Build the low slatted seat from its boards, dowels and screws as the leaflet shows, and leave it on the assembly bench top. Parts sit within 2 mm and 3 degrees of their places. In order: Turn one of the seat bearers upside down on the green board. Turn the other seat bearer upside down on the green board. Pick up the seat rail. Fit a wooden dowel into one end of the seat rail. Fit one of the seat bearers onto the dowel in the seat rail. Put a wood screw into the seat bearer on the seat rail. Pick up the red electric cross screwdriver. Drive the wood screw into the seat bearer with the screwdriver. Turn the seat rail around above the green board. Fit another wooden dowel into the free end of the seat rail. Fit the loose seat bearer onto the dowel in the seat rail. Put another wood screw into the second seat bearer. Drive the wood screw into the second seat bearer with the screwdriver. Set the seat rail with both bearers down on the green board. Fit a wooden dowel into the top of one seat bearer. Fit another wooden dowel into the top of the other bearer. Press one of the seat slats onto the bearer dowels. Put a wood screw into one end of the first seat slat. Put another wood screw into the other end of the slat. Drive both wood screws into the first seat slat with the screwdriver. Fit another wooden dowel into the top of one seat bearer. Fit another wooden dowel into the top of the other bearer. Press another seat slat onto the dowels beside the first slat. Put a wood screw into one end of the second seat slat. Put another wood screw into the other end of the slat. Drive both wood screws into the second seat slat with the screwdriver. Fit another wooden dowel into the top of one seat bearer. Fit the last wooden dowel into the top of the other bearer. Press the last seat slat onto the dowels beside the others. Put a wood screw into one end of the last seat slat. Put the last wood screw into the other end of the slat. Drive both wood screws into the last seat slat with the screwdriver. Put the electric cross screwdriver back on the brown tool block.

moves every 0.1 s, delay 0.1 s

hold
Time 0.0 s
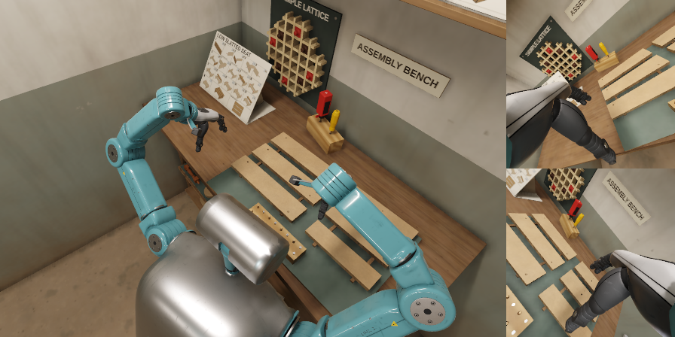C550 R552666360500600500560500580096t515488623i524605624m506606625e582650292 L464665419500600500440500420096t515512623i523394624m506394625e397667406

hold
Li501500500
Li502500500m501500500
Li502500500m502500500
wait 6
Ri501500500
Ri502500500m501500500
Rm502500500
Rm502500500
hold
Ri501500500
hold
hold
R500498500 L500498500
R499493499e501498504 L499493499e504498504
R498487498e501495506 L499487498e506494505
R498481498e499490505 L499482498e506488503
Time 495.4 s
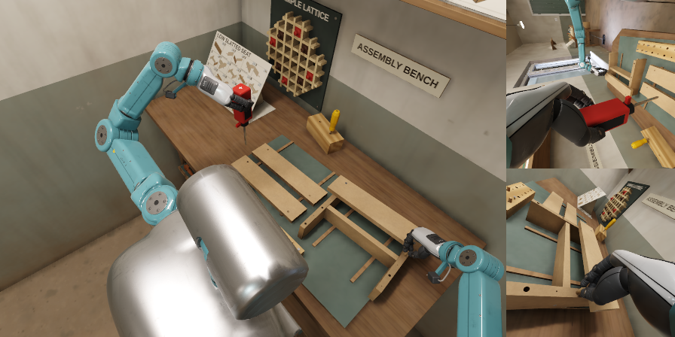C550 R616707343497600509480490597000t514538624i524552626m506552624e594667252 L490625416559562552434500575036t516479624i524428626m506429625e401644399

R500496500
hold
hold
hold
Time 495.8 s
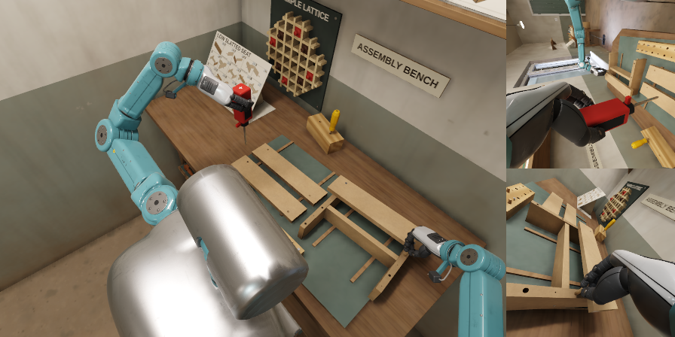C550 R616705343497600509480490597000t515540624i523551625m506552624e594667252 L490625416559562552434500575036t516479624i524428626m506429625e401644399

hold
hold
hold
hold
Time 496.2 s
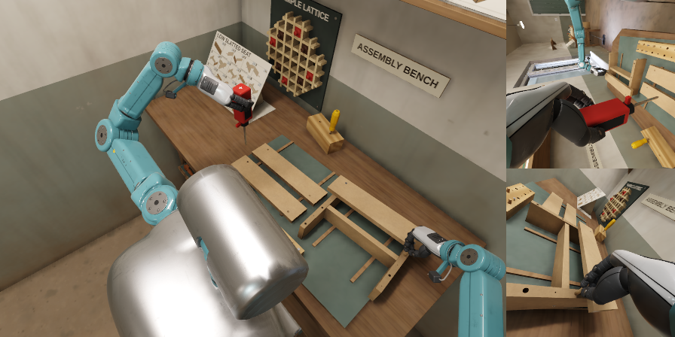C550 R616705343497600509480490597000t515540624i523551625m506552624e594667252 L490625416559562552434500575036t516479624i524428626m506429625e401644399

hold
hold
R501499500
R501498501501500500500
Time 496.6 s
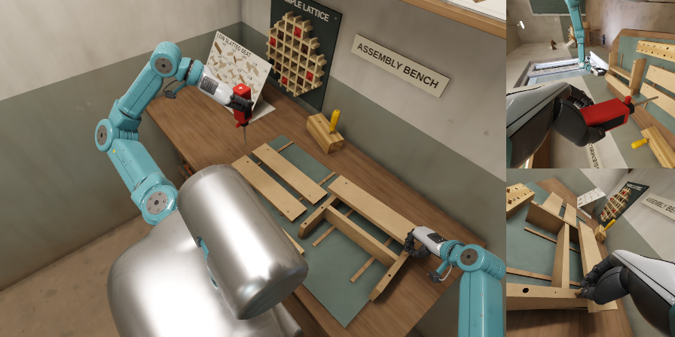C550 R616705343497600509480490597000t515540624i523551625m506552624e594667252 L490625416559562552434500575036t516479624i524428626m506429625e401644399

R500498501
hold
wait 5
R501499500
R501499500501500499500
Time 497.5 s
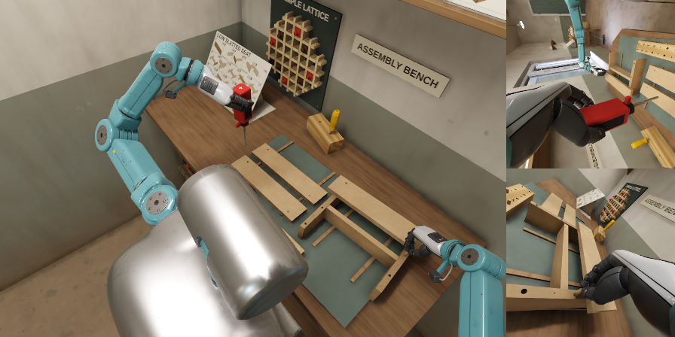C550 R616705343497599510480490597000t515540624i523551625m506552624e594667252 L490625416559562552434500575036t516479624i524428626m506429625e401644399

hold
R500500500
hold
hold
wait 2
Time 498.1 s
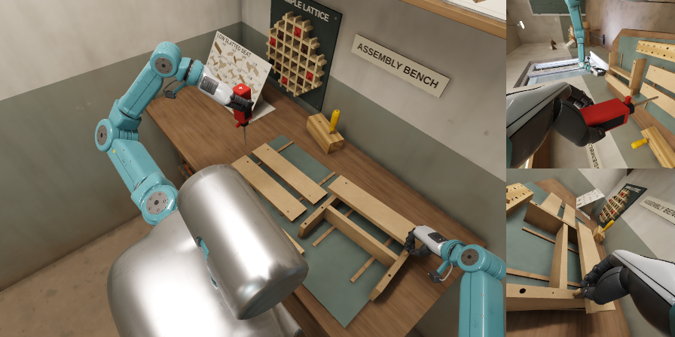C550 R616705343497599511480489597000t515540624i523551625m506552624e594667251 L490625416559562552434500575036t516479624i524428626m506429625e401644399

hold
R500499500501500500500
R501498500502500499500
R501499500
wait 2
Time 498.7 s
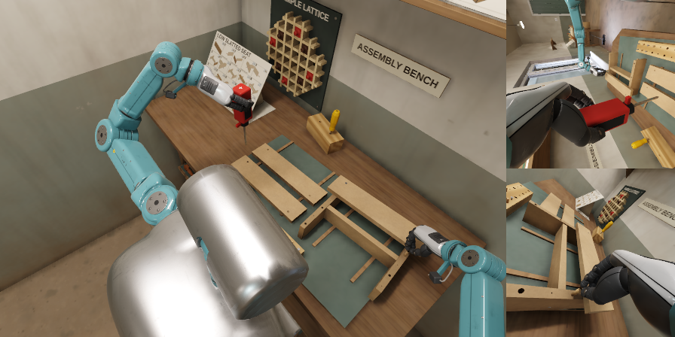C550 R616704343498599513480487597000t515540624i523551625m506552624e594667251 L490625416559562552434500575036t516479624i524428626m506429625e401644399

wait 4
R500499500501500499500
R500499500502500499500
R501499500
hold
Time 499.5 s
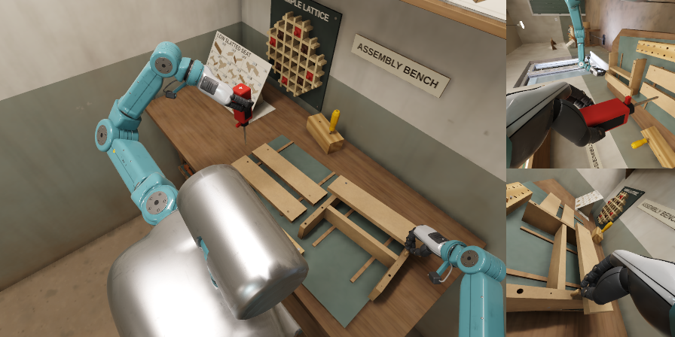C550 R616704343499599514480486597000t515540624i523551625m506552624e594667250 L490625416559562552434500575036t516479624i524428626m506429625e401644399

hold
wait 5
R500501501
R501502501
R501503500
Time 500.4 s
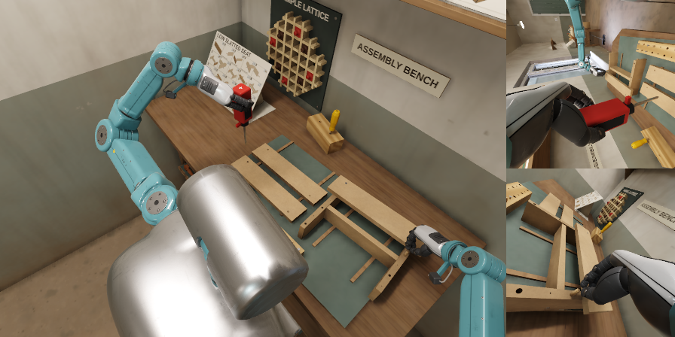C550 R617704344499599514480486597000t515540624i523551625m506552624e594667250 L490625416559562552434500575036t516479624i524428626m506429625e401644399

R500503499
R499503500
R500502500
R500502500
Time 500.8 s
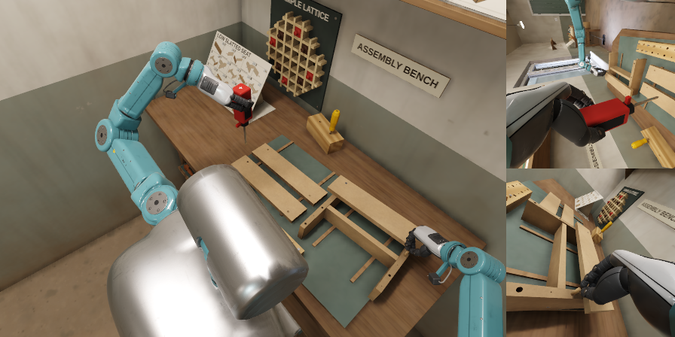C550 R617705344499599514480486597000t515540624i523551625m506552624e594668250 L490625416559562552434500575036t516479624i524428626m506429625e401644399

hold
hold
hold
R500498500t501500500i500501500m500501501
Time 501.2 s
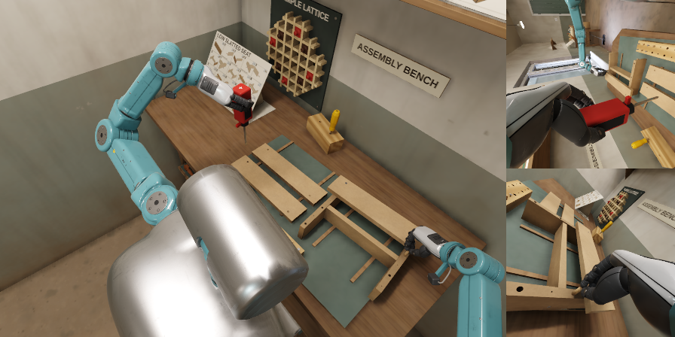C550 R617706344499599514480486597000t515540624i523551625m506552624e594668250 L490625416559562552434500575036t516479624i524428626m506429625e401644399

R500496500t500497500i501505500m500505501
R500492500t500493501i501510501m500509501
R500489499t500492500i500510500m500510500
R500485499t500494500i500507500
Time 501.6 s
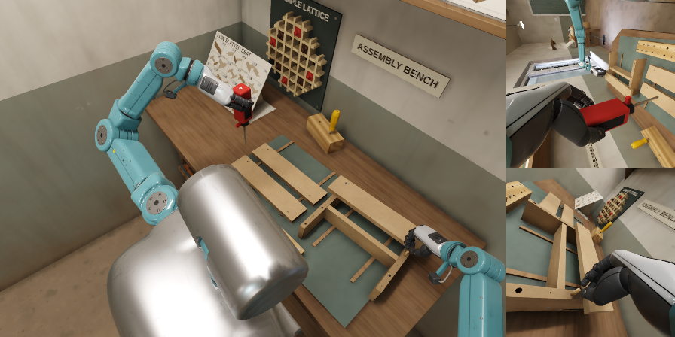C550 R617704344499599514479486597004t515537624i524556625m506556625e594667250 L490625416559562552434500575036t516479624i524428626m506429625e401644399

R498482500m500503500
R487481503499500500500e503489498
R473481506498499500500e502489497
R460481508498499500500e502491499
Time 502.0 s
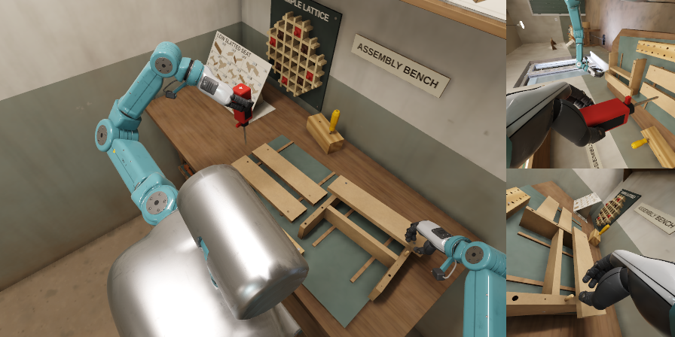C550 R615697344499599514480486597017t515531624i524563625m506563625e595664250 L490625416559562552434500575036t516479624i524428626m506429625e401644399

R450482510498499500500e501492502
R443486511498499500500
R439491512498498500500
R438495513498498500500
